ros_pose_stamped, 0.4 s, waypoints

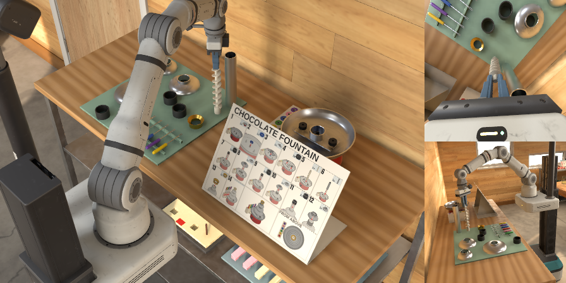R 677 255 222, 1 0 -100, 76 65 1, 11. Base. Camera -453 -906 1384, 50 53 -68, 71 -71 -3
pose: {position: {x: 0.6766, y: 0.2547, z: 0.2221}, orientation: {x: 0.419, y: 0.908, z: 0.002, w: 0.002}}
gripper: {position: 0.0106}
base: {forward: 0.0000, left: 0.0000, turn_left: 0.000}

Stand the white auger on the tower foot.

pose: {position: {x: 0.6768, y: 0.2493, z: 0.2586}, orientation: {x: 0.419, y: 0.908, z: 0.002, w: 0.002}}
gripper: {position: 0.0057}
